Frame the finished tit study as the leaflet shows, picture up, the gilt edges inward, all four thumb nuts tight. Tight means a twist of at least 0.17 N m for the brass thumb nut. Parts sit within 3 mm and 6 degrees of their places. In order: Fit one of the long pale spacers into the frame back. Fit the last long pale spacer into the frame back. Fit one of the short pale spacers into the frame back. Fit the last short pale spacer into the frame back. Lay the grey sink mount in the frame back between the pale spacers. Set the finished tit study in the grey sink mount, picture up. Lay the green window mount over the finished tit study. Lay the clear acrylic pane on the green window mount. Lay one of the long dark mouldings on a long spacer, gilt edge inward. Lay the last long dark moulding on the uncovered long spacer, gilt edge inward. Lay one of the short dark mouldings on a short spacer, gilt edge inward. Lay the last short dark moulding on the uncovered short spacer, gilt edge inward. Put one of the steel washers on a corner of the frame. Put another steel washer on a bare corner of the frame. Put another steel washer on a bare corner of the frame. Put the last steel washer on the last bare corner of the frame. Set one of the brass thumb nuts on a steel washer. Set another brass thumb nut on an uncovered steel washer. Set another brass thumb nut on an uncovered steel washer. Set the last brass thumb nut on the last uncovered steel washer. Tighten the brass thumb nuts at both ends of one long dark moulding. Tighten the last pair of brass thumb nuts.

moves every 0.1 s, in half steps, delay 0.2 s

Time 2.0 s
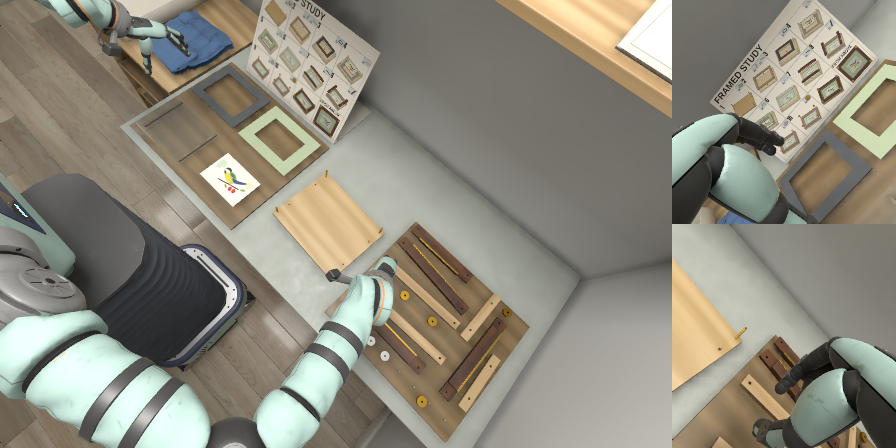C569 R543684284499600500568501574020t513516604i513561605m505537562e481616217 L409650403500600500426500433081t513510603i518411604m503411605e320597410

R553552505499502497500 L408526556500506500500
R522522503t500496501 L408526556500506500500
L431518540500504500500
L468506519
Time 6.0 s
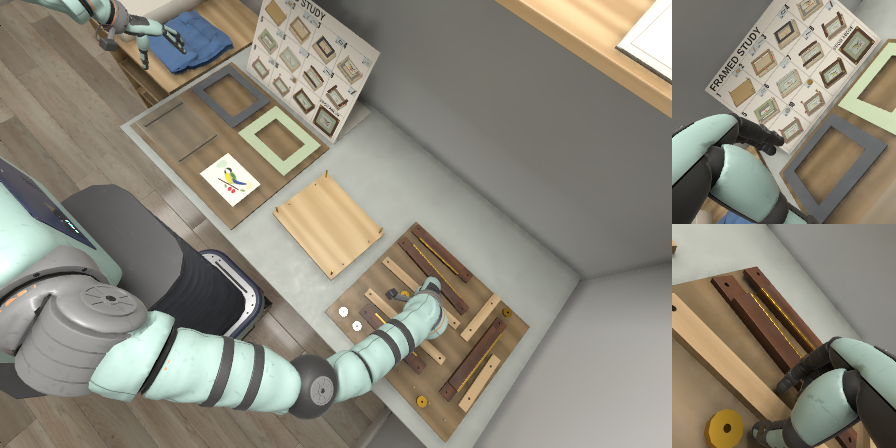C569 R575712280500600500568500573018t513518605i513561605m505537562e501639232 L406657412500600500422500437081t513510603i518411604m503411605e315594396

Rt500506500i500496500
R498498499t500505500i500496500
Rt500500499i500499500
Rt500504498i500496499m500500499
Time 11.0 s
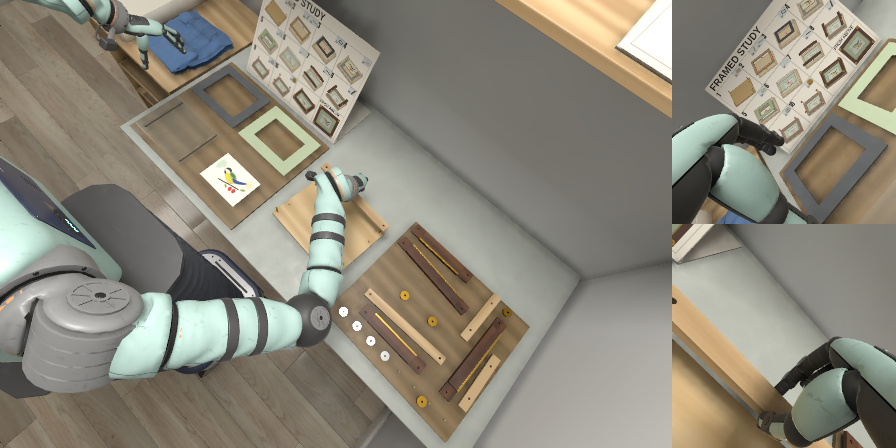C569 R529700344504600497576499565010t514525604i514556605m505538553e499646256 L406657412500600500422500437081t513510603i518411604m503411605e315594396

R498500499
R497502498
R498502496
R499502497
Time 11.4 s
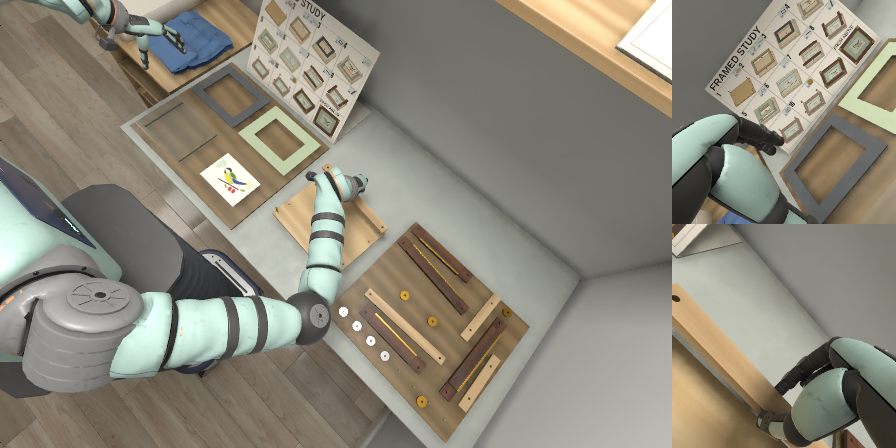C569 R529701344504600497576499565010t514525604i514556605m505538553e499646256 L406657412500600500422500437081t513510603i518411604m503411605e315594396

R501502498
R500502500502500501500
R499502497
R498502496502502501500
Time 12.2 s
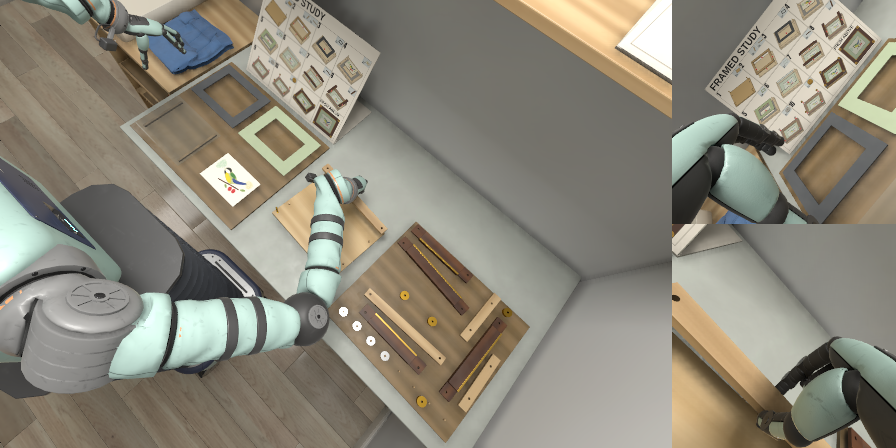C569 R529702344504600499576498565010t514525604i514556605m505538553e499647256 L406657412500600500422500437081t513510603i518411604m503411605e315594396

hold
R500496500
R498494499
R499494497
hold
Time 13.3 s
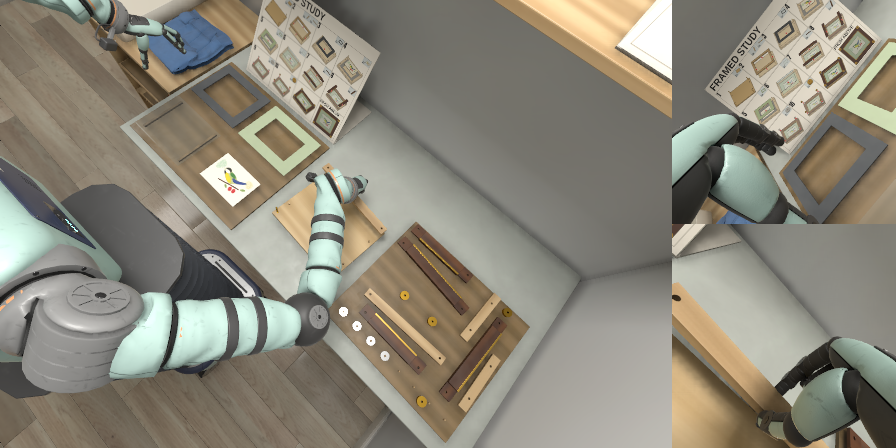C569 R530701344504600498575499566010t514525604i514556605m505538553e499646256 L406657412500600500422500437081t513510603i518411604m503411605e315594396

R498496499498498499500
R499498497
R499500497
R499504497t501510497i501488496
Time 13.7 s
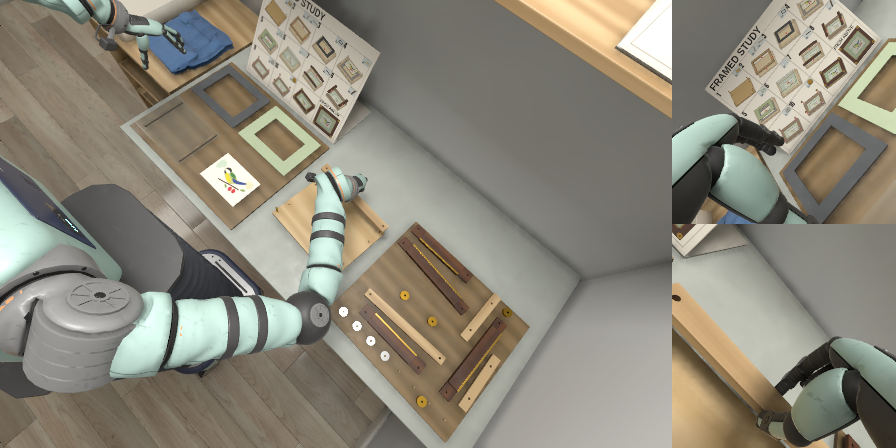C569 R530701344504600496573500568010t514525604i514556605m505538553e499646257 L406657412500600500422500437081t513510603i518411604m503411605e315594396

R499504497
R498502499502500501500
R497500498503502502500
R499500497502500501500
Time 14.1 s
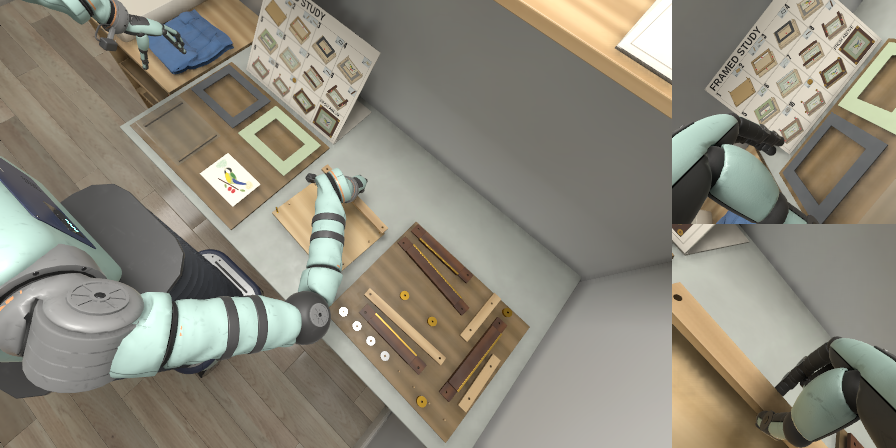C569 R530702344504600496573500568010t514524604i513556605m505538553e499646257 L406657412500600500422500437081t513510603i518411604m503411605e315594396

R501500498
hold
hold
hold
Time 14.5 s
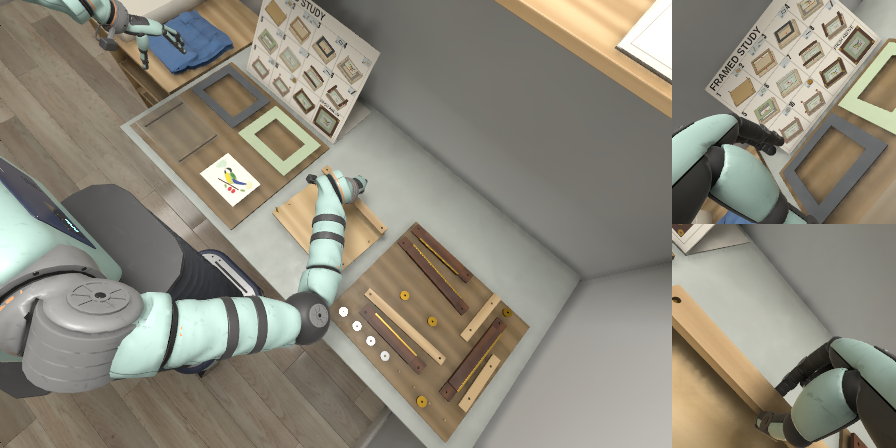C569 R530703344503600497573500568010t514524604i513555605m505538553e499646257 L406657412500600500422500437081t513510603i518411604m503411605e315594396

R499506497502500501500t500512497i501490497
R499518497
R499522497501500503500
R499522497501500503500
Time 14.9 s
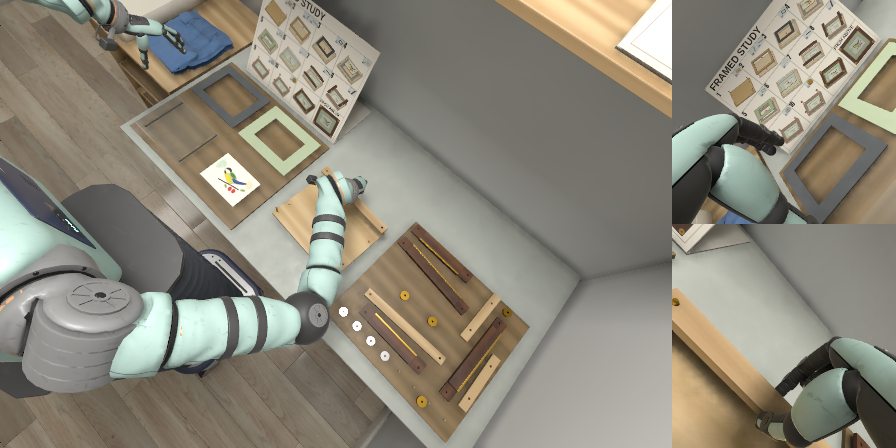C569 R529705344502600498573500568010t514524604i513556605m505538553e498647257 L406657412500600500422500437081t513510603i518411604m503411605e315594396

R501522496
R501522496501500503500
R501520496
R501512498t500508498i502492498
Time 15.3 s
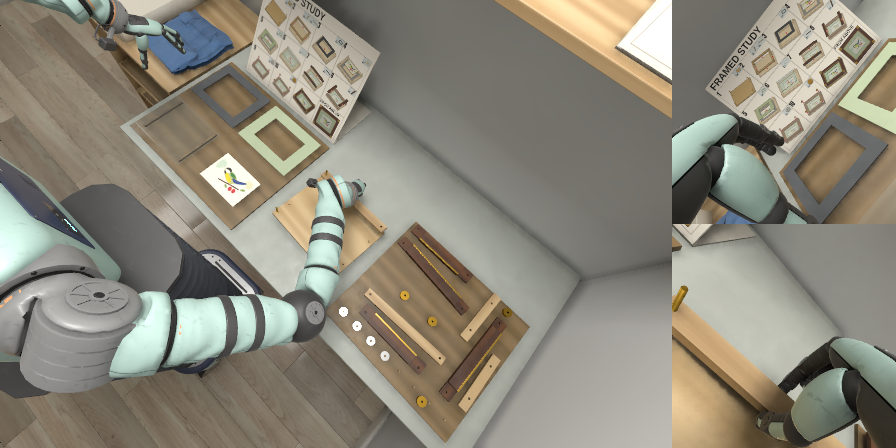C569 R529710344500600498573501568007t514527604i513554604m505538552e497648258 L406657412501600500422500437081t513510603i518411604m503411605e315594396

R501500498t500499500i500501500
R498496499t500495501i499506502
R498496499t500494501i499507502
Rt500495501i499506501
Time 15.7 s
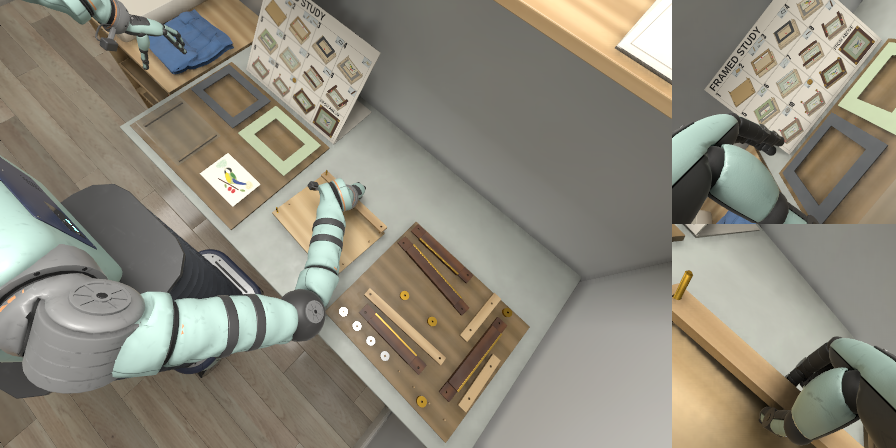C569 R529711344500600498573501568007t514526604i513554604m505538552e497649258 L406657412500600500422500437081t513510603i518411604m503411605e315594396

Rt500493500i500506500m500499504
Rt499494500i500504500m500500505
Rm500500505
Rm500500505
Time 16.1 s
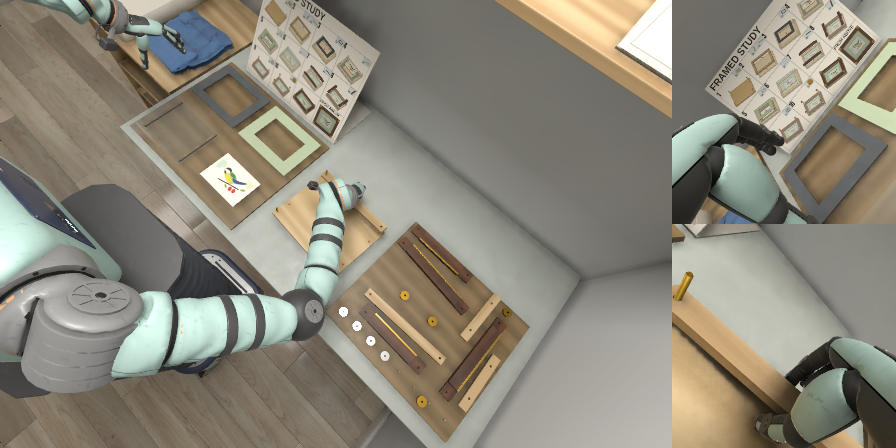C569 R530711344500600498573501568016t513520604i513560605m505537555e497649258 L406657412500600500422500437081t513510603i518411604m503411605e315594396

Ri500501500m500500504
Rt500499500m500500502
Rm500500502
hold
hold
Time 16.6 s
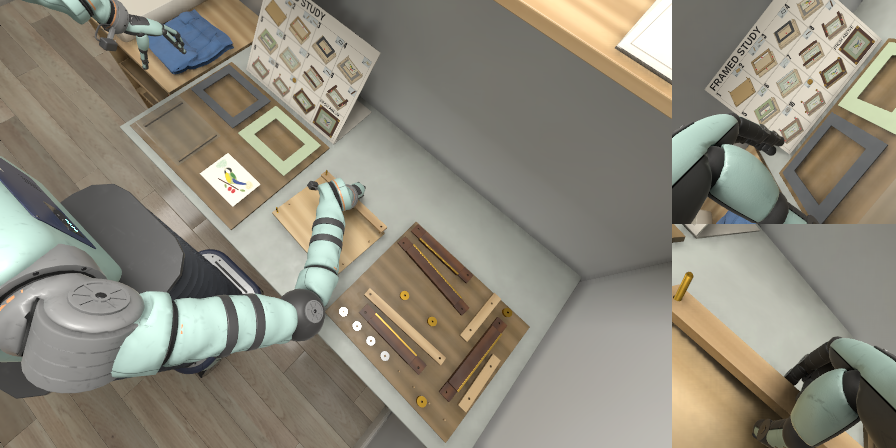C569 R529711344500600498573501568019t513517604i513562605m505537561e497649258 L406657412500600500422500437081t513510603i518411604m503411605e315594396

R499484497m500500502
R499470497
R499464497
R498464499
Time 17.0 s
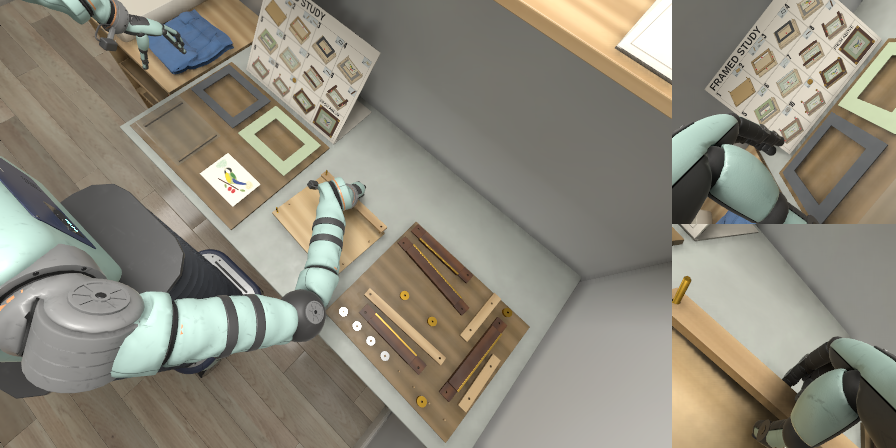C569 R530708344501600498573501568020t513517604i513562605m505537562e497648257 L406657412500600500422500437081t513510603i518411604m503411605e315594396

R498464499
R498466499t500502500i500499500
R501466498t500508500i500493500e512482496
R503468495t500512500i500489500
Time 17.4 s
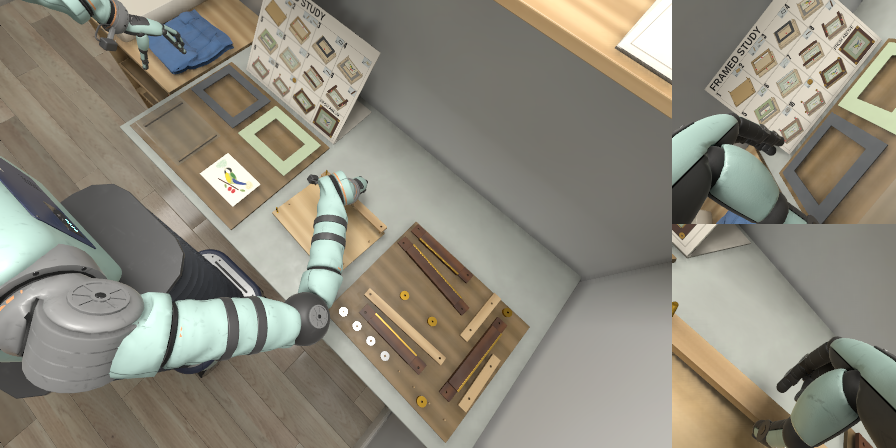C569 R529701344501600498573501568019t513517604i513562605m505537563e499646256 L406657412500600500422500437081t513510603i518411604m503411605e315594396

R515478481i501489500
R526490469t500503499i500497499m500500499
R532496461t501513495i502487495m500500498
R533498459t500502500i500498500m500499500
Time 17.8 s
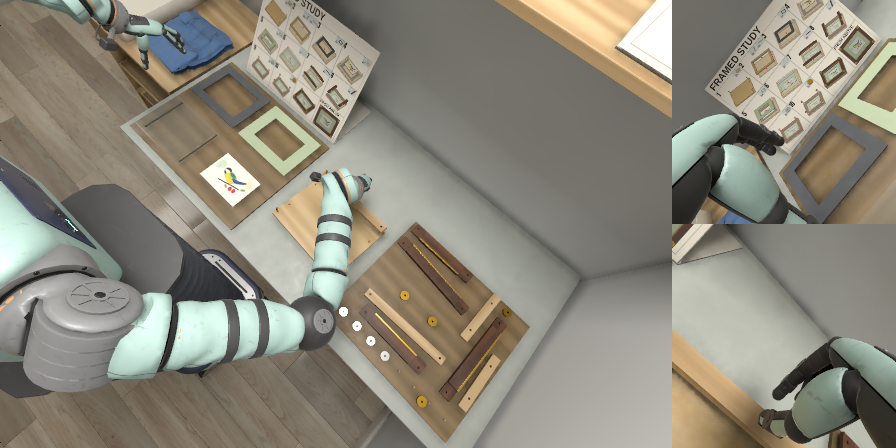C569 R533697341500600498573501568003t513528604i513551605m505537563e502643253 L406657412500600500422500437081t513510603i518411604m503411605e315594396

R532500461t500508498i501492498m500500499
R532498464t502516493i503485493m500500497
R531498463t499496502i499504502m500500501
R531500463t500496502i499504502m500500501
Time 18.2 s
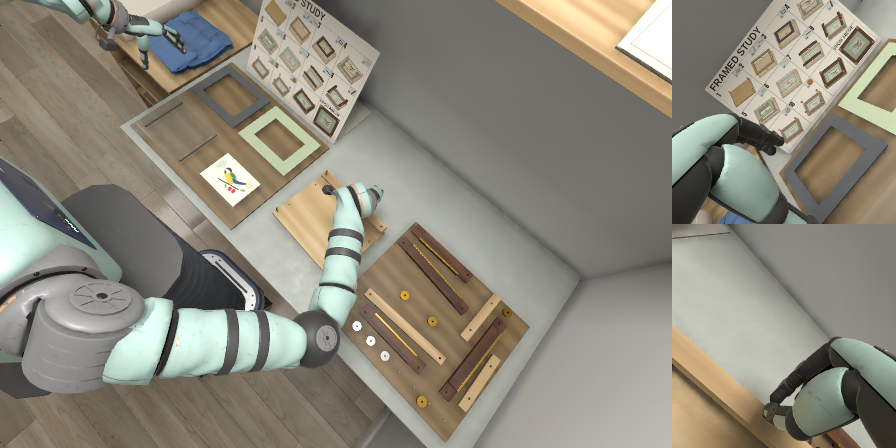C569 R541697332500600498573501568000t513536602i514543603m505537560e503640247 L406657412500600500422500437081t513510603i518411604m503411605e315594396

R532498464t500497501m500500499
R529498464t500497501i500502501m500500501
R519498476t500498501
hold
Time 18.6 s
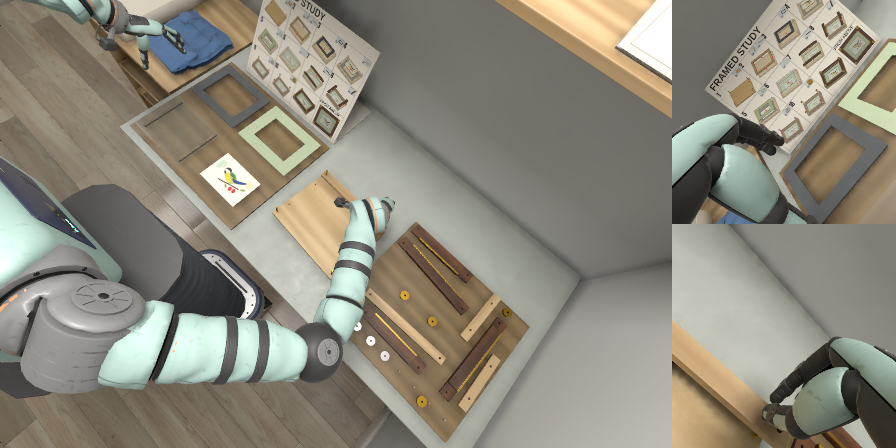C569 R548697324500600498573501568000t513531604i514548605m505537561e504638242 L406657412500600500422500437081t513510603i518411604m503411605e315594396

hold
hold
hold
hold
hold
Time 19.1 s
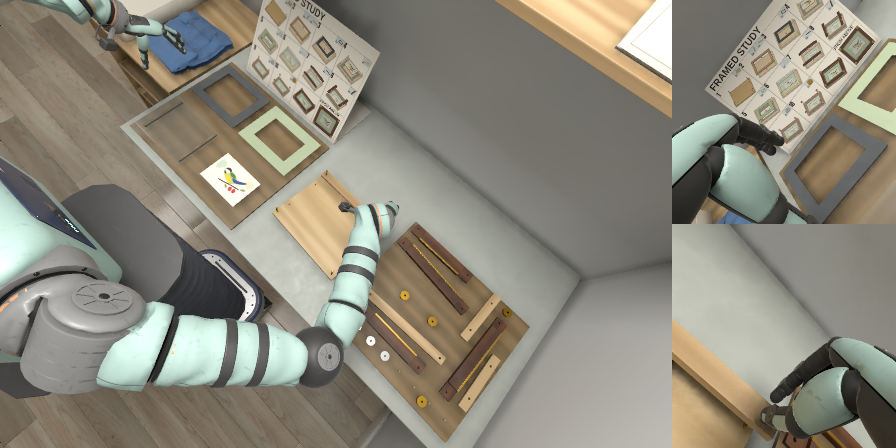C569 R548698324500600498573501568000t513530605i514549605m505537563e504638241 L406657412500600500422500437081t513510603i518411604m503411605e315594396

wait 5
R496496499
hold
hold
hold
R498502499
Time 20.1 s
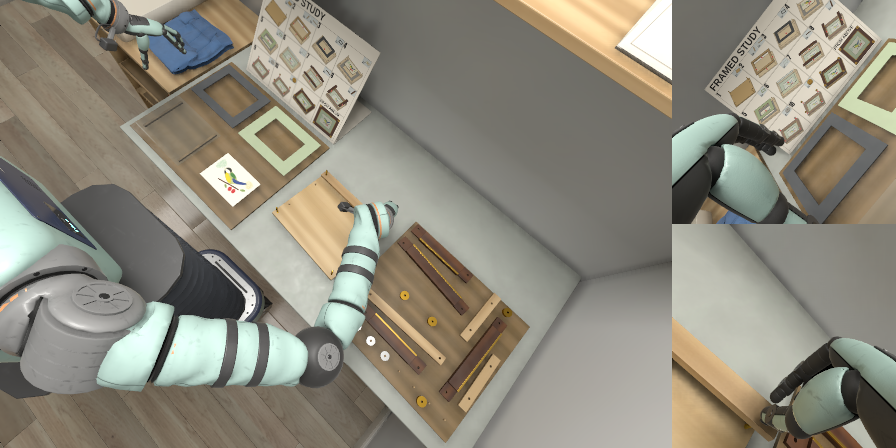C569 R548697324500600498573501568000t513530605i514549605m505537563e504638241 L406657412500600500422500437081t513510603i518411604m503411605e315594396

R499506497
R499508497
R498508499
R500506500
R500508500
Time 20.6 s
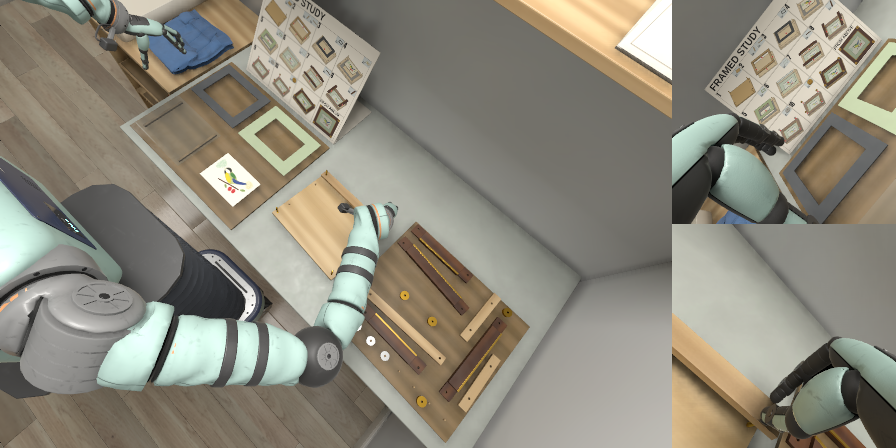C569 R548700324500600498573501568000t513530605i514549605m505537563e503639242 L406657412500600500422500437081t513510603i518411604m503411605e315594396

R498512499
R499518497
R501522498i499501500
R501526498
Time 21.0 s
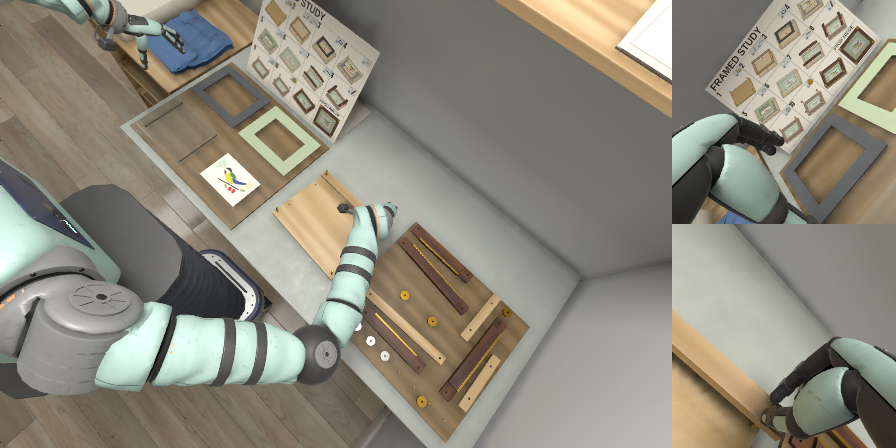C569 R547700325501600498573501568000t511530605i514548605m505537563e503639243 L405657412501600500422500437081t513510603i518411604m503411605e315594396

R502532497
R502536497t503501500
R504542498t504501500
R505546496t505501500
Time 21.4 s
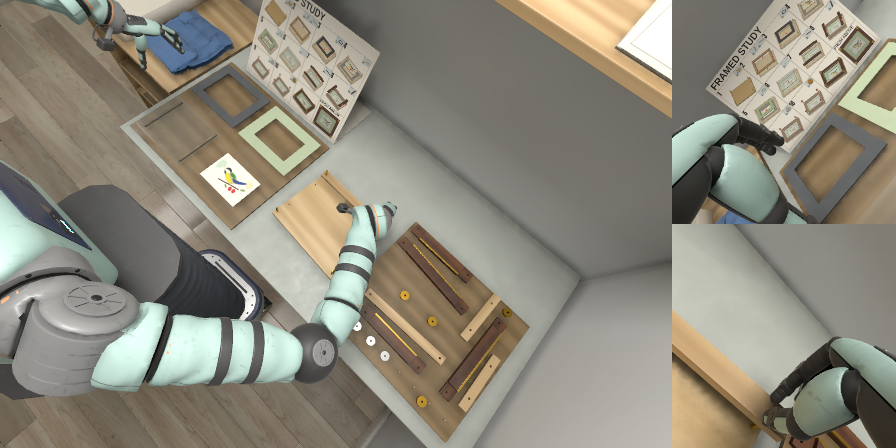C569 R547700325501600498573500568000t510530604i513548605m505537563e503640243 L405657412501600500422501437081t513510603i518411604m503411605e315594396

R509506501t505500500i499502501 L511500502
Rt506500500i499503501
Rt502500500
Rt500501500i500501500
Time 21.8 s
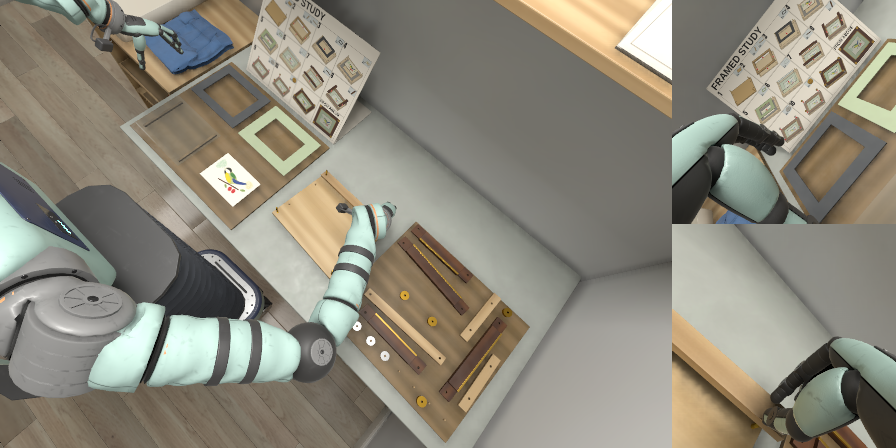C569 R548700325501600498573501568000t514530604i513549606m505537563e503640244 L405657412501600500422500437081t513510603i518411604m503411605e316595396

R496506495501500498500i500499500
R498504496t499502500
Rt499501500
R501500498
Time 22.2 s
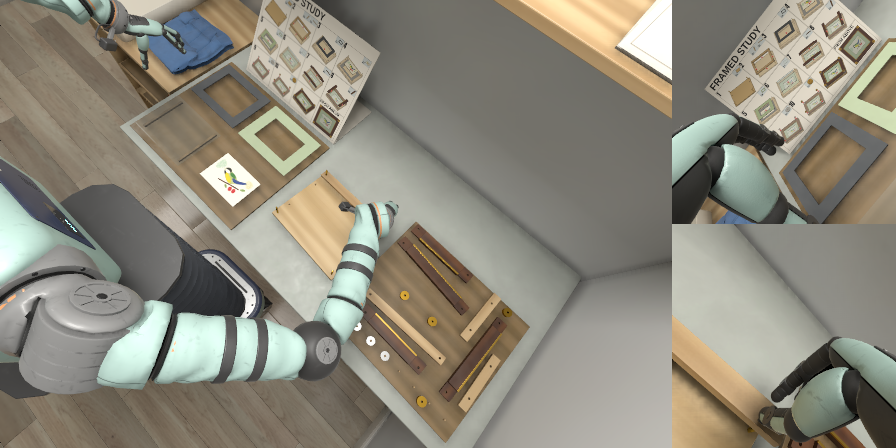C569 R548700325501600498573501568001t514530604i513550606m505537563e503640244 L406657412501600500422500437081t513510603i518411604m503411605e315594396

hold
R499498497t499502500
R498488492
R497480486
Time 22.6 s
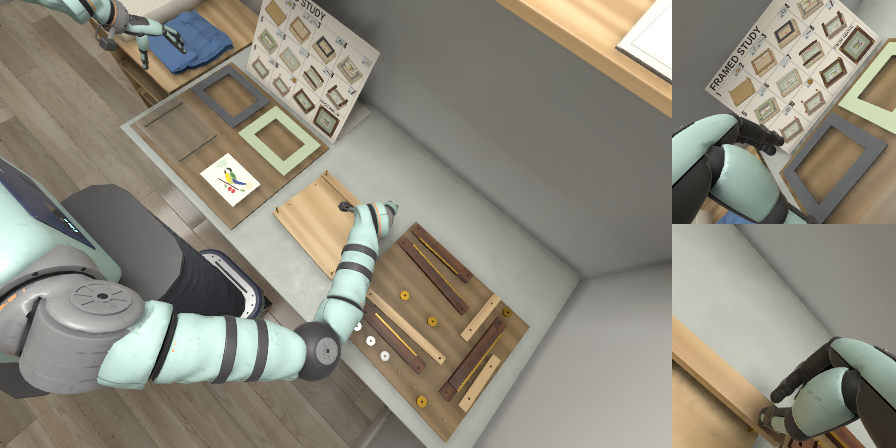C569 R548700326501600498573501568001t514529604i513549606m505537563e503640243 L406657412500600500422500437081t513510603i518411604m503411605e315594396

R497484491
R498492496t500499500
hold
R498496499
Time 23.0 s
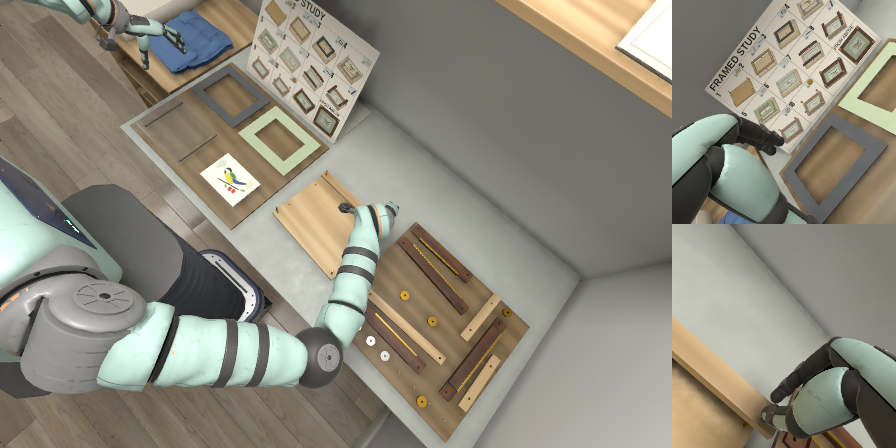C569 R548698324501600498573501568000t513531604i513549606m505537563e504638241 L406657412500600500422500437081t513510603i518411604m503411605e315594396

hold
hold
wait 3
R498502499
R498506499
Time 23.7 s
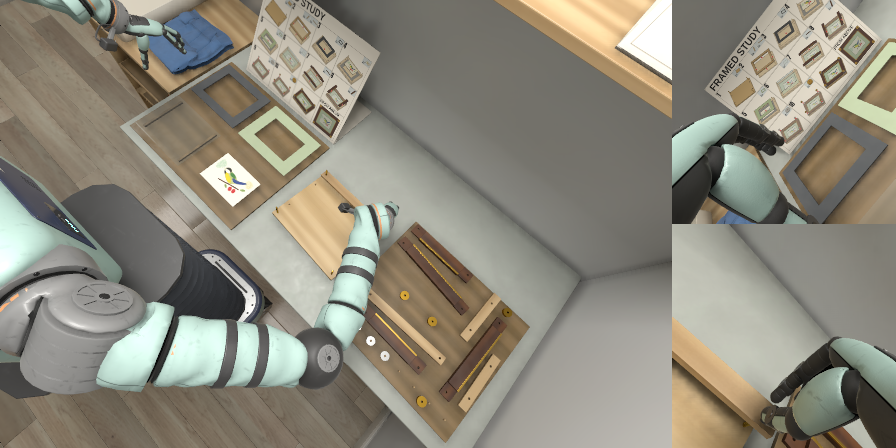C569 R548698324501600498573501568001t513530604i513549606m505537563e504638241 L406657412500600500422500437081t513510603i518411604m503411605e315594396

R498508499
R498508499
R498508499
R498508499i500499499
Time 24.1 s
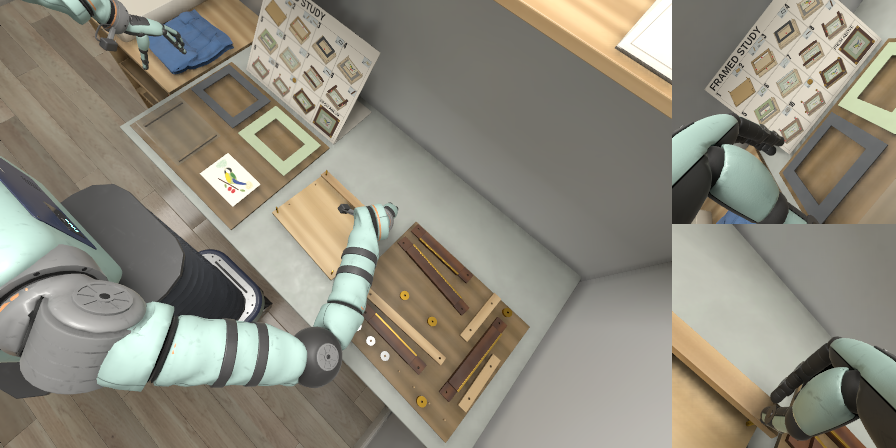C569 R548700324501600498573501568001t513530604i513549606m505537563e503639241 L406657412500600500422500437081t513510603i518411604m503411605e315594396

R498512499
R501518498
R501522498i500499500
R502526497t501501500
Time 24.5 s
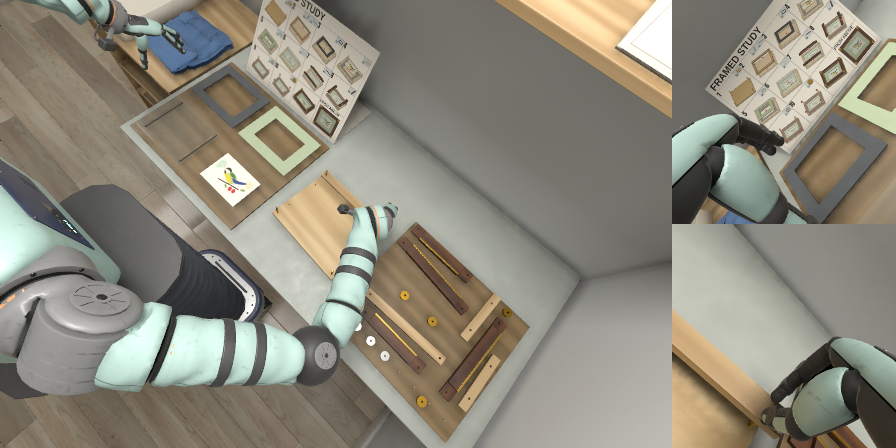C569 R548700324501600498573500568001t512529604i513549605m505537563e503640242 L405657412501600500422500437081t513510603i518411604m503411605e315594396

R502532497t502507498i501493498m500500498
R502536497t503513496i502488495m500500497
R502542497t503515495i502486494
R502546497m500500497
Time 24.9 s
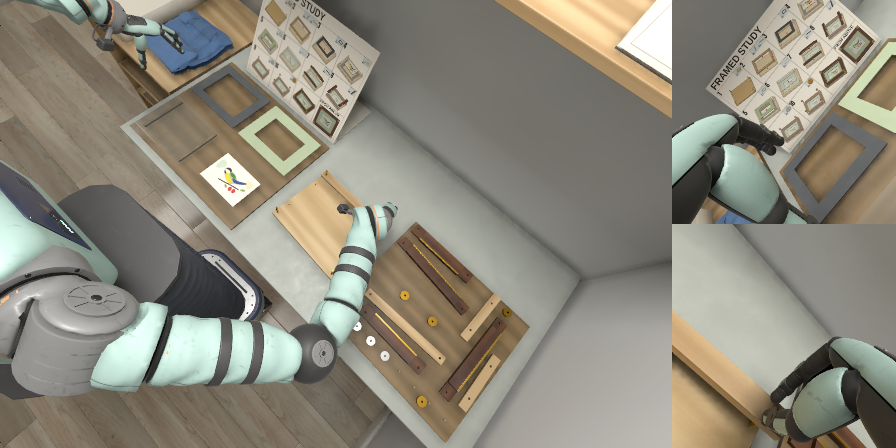C569 R548700324502600498573500568001t511529604i513549605m505537561e503640243 L405657412501600500422501437081t513510603i518411604m503411605e315595396

R502552497t503517494i503484493
R502556497t503517494i503483493m500500497
R509506501499500502500i503483493
Ri503486494m500500497
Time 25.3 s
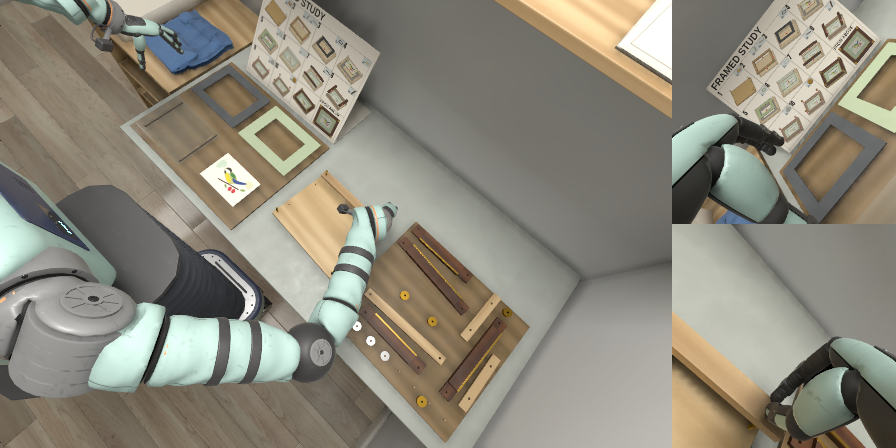C569 R549701325503600499573498568000t513539601i514546603m505537558e503641244 L405657412501600500422501437081t513510603i518411604m503411605e316595396

R504506501
Rt502510496i499487494m500500498
Rt502508497i496491496m500500498
R498502496t502500500i495497499m500501498
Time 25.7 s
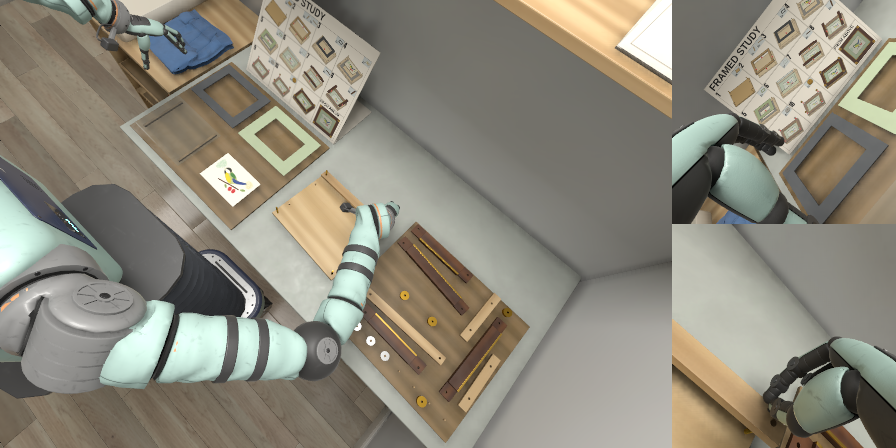C569 R550701325502600499574500568000t512541600i521541602m505537555e503640244 L406657413500600500422500437081t513510603i518411604m503411605e315594396

R501502496500500500500t502494503i495502501m500501500 L499498497
R501500496t503488505i497508503m500500504
R501494496t503488504i499508503m500498507
R499484494m500499507
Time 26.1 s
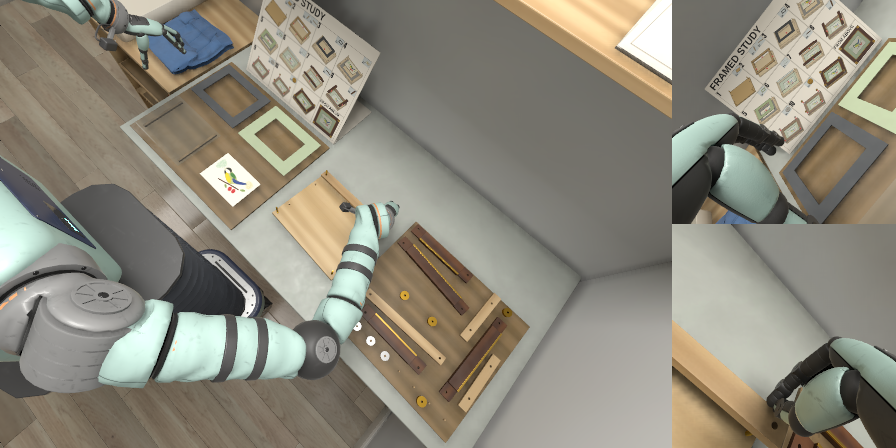C569 R549700326502600499573499568000t509541601i515544604m505538555e503640244 L406657412501600500422500437081t513510603i518411604m503411605e315594396

R494482491t503491502i500502500m500500505
R489484488t501496501i499500500
R489490488t500499501
Rt500501500
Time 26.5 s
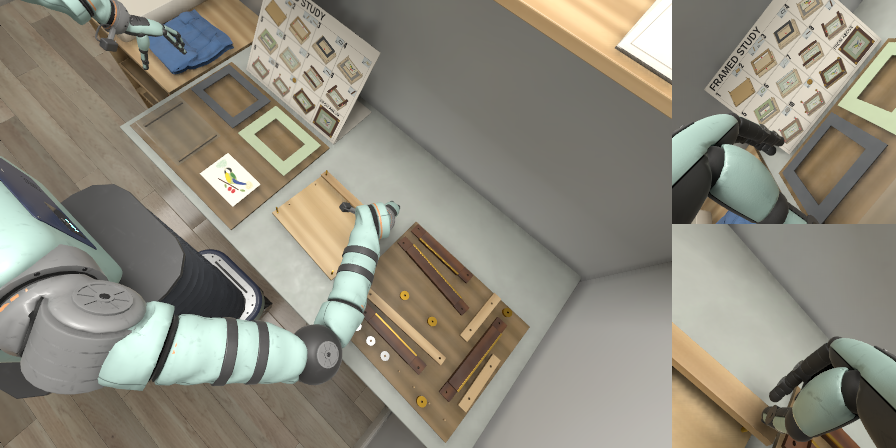C569 R549698324502600499574500568001t513529604i514549606m505537562e503639241 L406657412500600500422500437081t513510603i518411604m503411605e315594396

hold
Ri500499499
hold
hold
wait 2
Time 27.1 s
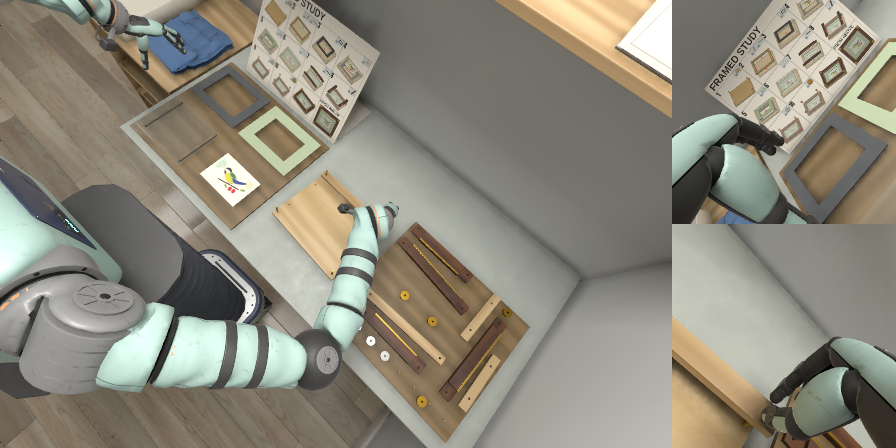C569 R548698324502600499574500568000t513530604i514548605m505537562e503639240 L406657412500600500422500437081t513510603i518411604m503411605e315594396

hold
R498502499
R498506499
R498508499
R498508499
R498508499
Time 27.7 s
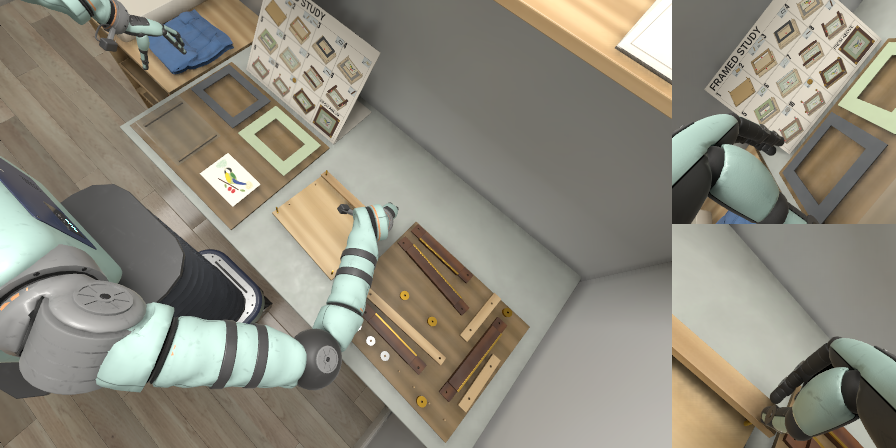C569 R548699324502600499574500568000t513530604i514548605m505537562e503639241 L406657412500600500422500437081t513510603i518411604m503411605e315594396

R499508497
R499514497
R501518498
R501524498t501500501i499501501
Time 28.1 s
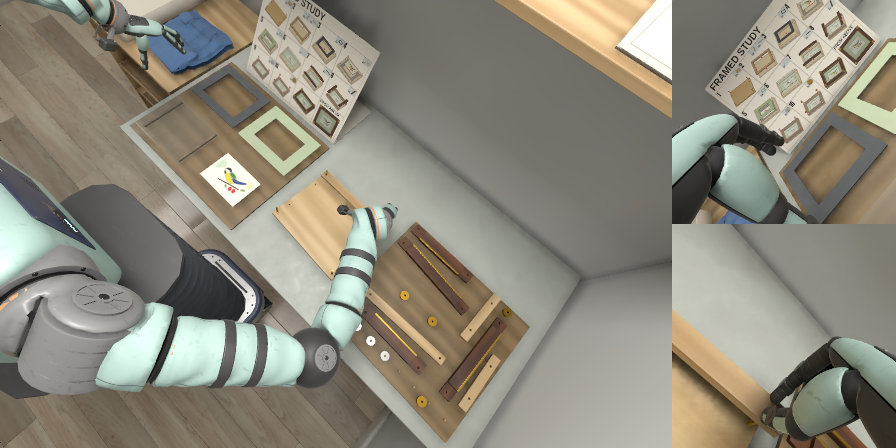C569 R548700324502600499574499568000t512530604i514548605m505537562e503640241 L406657412501600500422500437081t513510603i518411604m503411605e315594396

R502528497
R502534497i499502501
R502540497t502500501i499503501
R502544497t503500500
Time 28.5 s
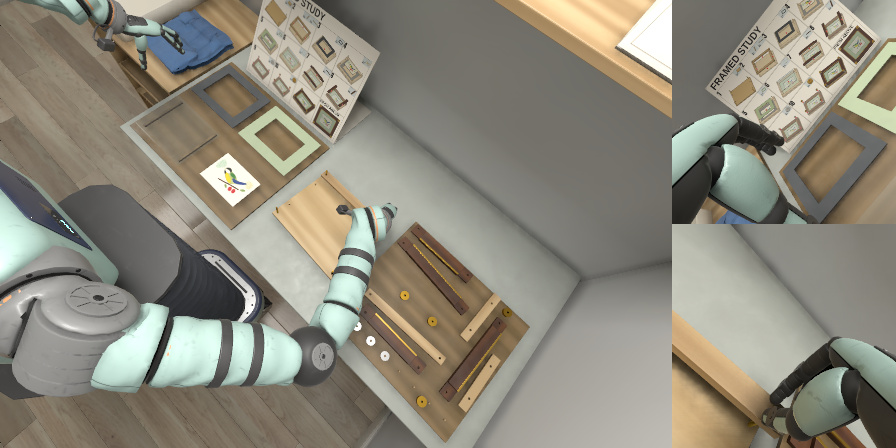C569 R548700324503600499574498568000t511530605i514547605m505537562e503640242 L405657412501600500422501437081t513510603i518411604m503411605e315595396

R503550495i499504501
R505556496t504500500
R511506502499500502500
Rt505501500i499505501
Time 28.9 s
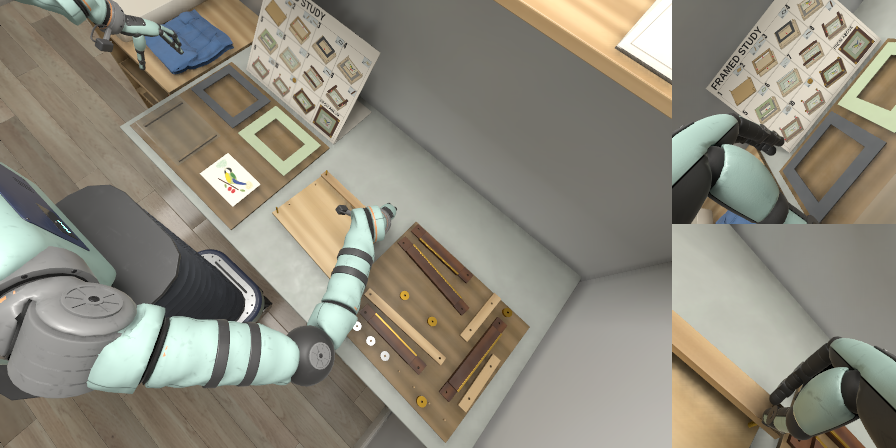C569 R548700324503600500574498568000t511529604i514547605m505537562e502641243 L404657412501600500422501437081t513510603i518411604m503411605e316595396

R509508504t503500501i499504501
Rt501501500i500499500
Rt500503500
R498506496
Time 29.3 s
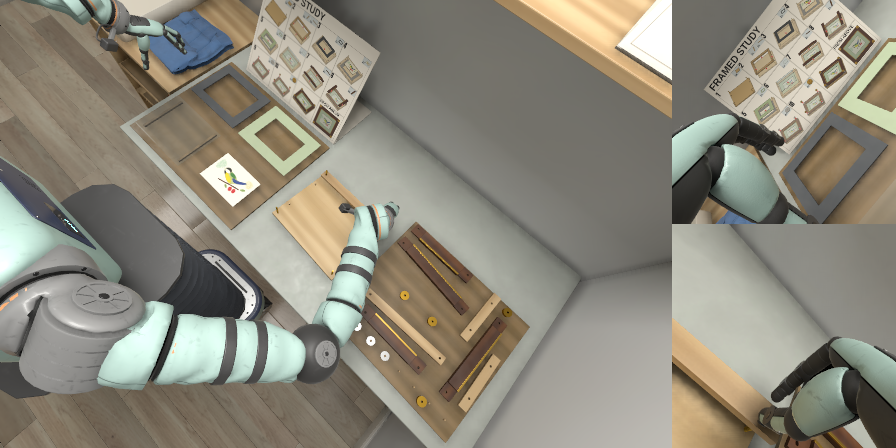C569 R549700325502600499574499568003t514528605i513551606m505537562e503640243 L406657412500600500422500437081t513510603i518411604m503411605e315595396

Rt500502500
R502502497
R502500497
R499498497
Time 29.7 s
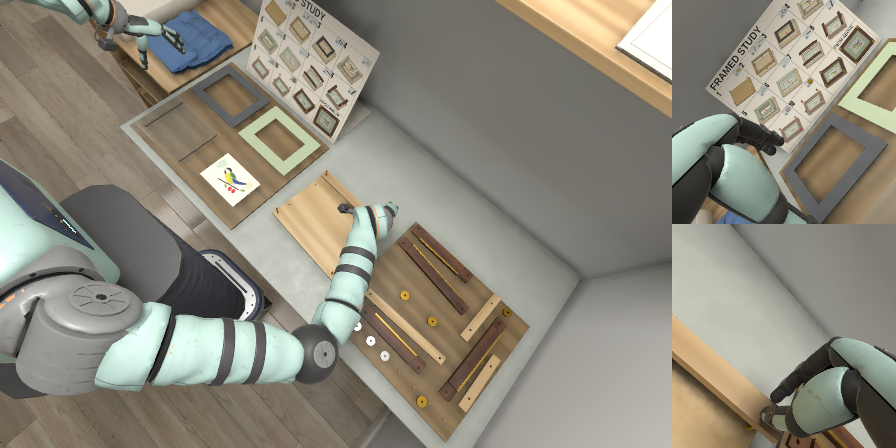C569 R548700325502600499574499568000t513530605i513549606m505537562e503640242 L406657412501600500422500437081t513510603i518411604m503411605e315595396

Rt500501499 L499498497
R499494497t500501499
R499486497
R499476497t500495500i500504499
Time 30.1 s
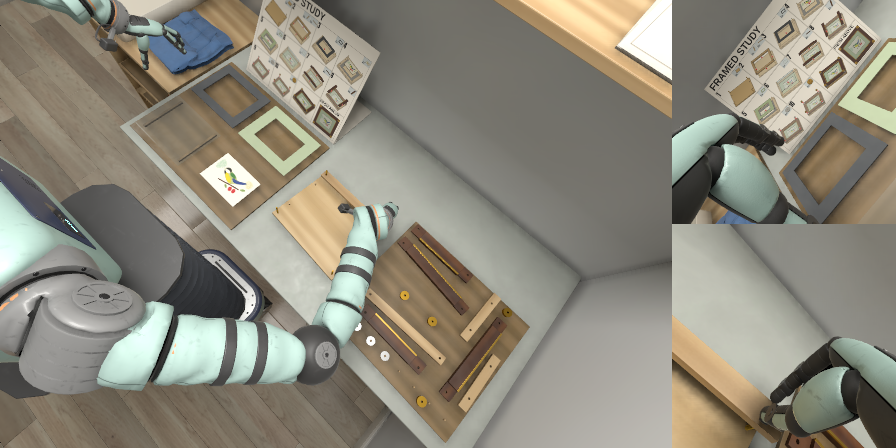C569 R549700325502600499574499568000t513531604i513549606m505537562e503640242 L406657412500600500422500437081t513510603i518411604m503411605e315594396

R499468497502500501500t499489500i499509499
R498464499503502502500t499484500i499515499
R498462499502502504500t500484500i500515500
R499470497t500489500
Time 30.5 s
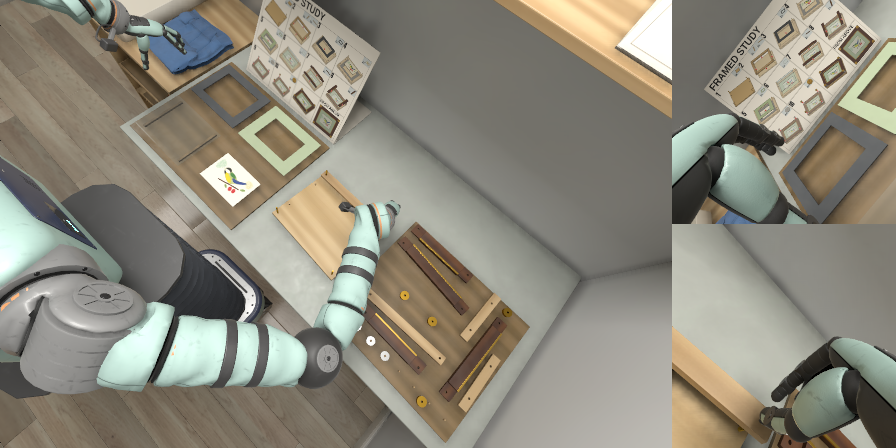C569 R549695324502600500574499567009t513524604i513554605m505537562e504638240 L406657412500600500422500437081t513510603i518411604m503411605e315594396

R498484499
Ri500502500
hold
hold
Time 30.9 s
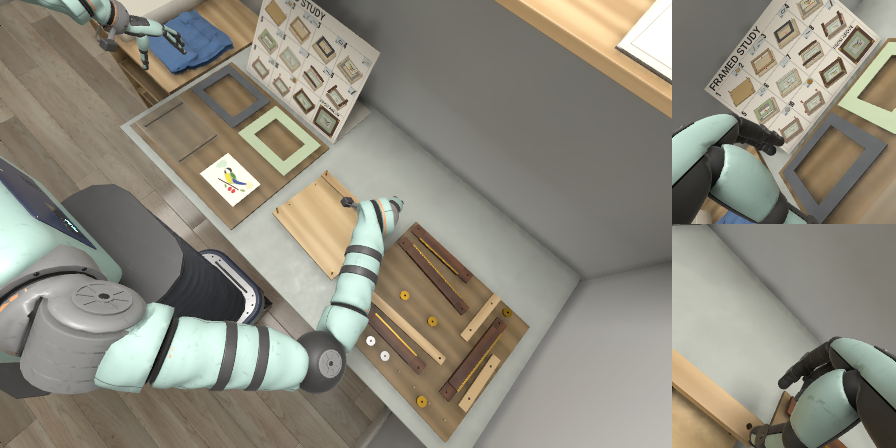C569 R549690324500600500574500567029t513511604i513567605m505537562e505636240 L406657412500600500422500437081t513510603i518411604m503411605e315594396

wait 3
R483502515498500499500t500503500i500498500
R468508532496502495500t501510499i501491499m500500498
R461510539496502495500t500504500i500497500m499500500
R461510539495500497500t500499500i500501500m500500501
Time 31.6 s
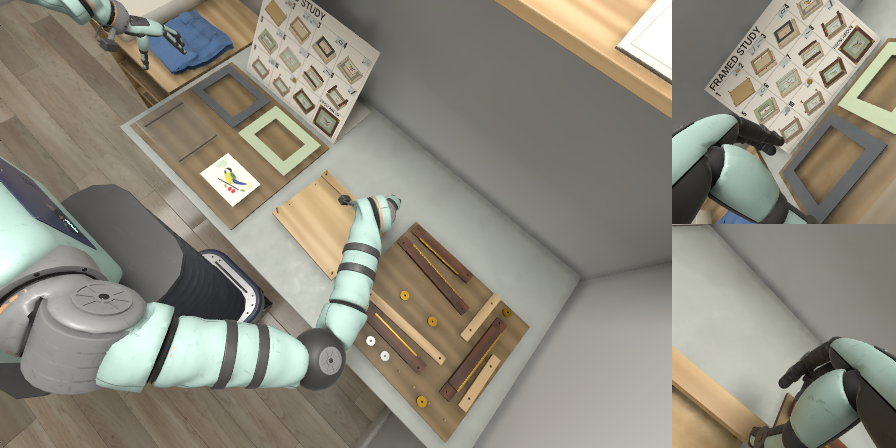C569 R546691328502600499575499566024t513514604i513565605m505537562e504638242 L406657412500600500422500437081t513510603i518411604m503411605e315594396

R462510537493500495500m500500501
R463510535495500494500
R463510535496500495500
R462510537496500495500
